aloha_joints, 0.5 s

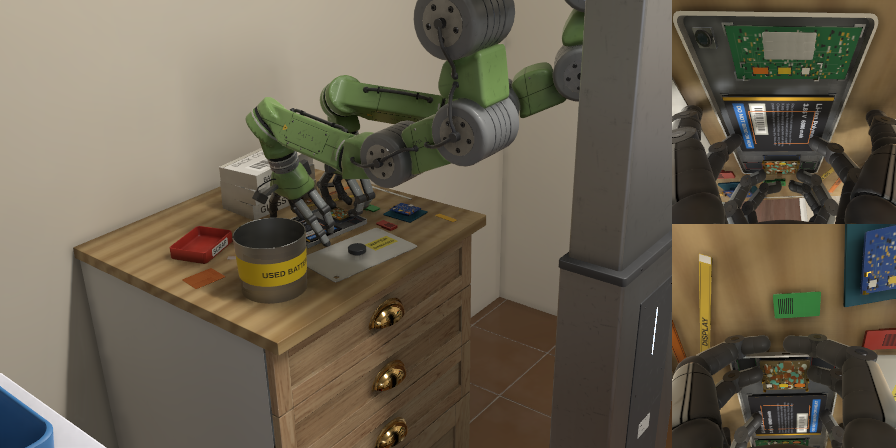R joints -28 3 50 45 42 -122 -103, 497 20 904, 0 0 -100, -99 13 0, 11, tips 19 -20 129, 18 7 128, -18 31 131, -18 -30 131. L joints 1 -7 60 46 58 -122 -144, 514 134 909, -2 -27 -96, 99 -14 2, 126, tips 19 90 138, 18 -90 139, -18 -56 145, -18 37 143. Torso joints 801. Base. Camera -632 1231 1628, 63 -65 -41, -74 -67 -6
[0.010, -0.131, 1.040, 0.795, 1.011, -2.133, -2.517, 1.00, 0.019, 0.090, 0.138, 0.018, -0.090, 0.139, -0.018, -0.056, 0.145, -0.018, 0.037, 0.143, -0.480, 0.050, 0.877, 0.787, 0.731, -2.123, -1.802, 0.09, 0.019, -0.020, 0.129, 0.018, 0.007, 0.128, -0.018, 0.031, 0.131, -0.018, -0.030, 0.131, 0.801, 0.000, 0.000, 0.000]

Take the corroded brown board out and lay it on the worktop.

[0.002, -0.128, 1.007, 0.797, 0.974, -2.101, -2.533, 1.00, 0.019, 0.090, 0.138, 0.018, -0.090, 0.139, -0.018, -0.051, 0.147, -0.018, 0.040, 0.146, -0.479, 0.058, 0.873, 0.781, 0.731, -2.123, -1.803, 0.00, 0.018, -0.001, 0.120, 0.018, -0.016, 0.110, -0.018, -0.004, 0.110, -0.018, 0.004, 0.110, 0.800, 0.000, 0.000, 0.000]
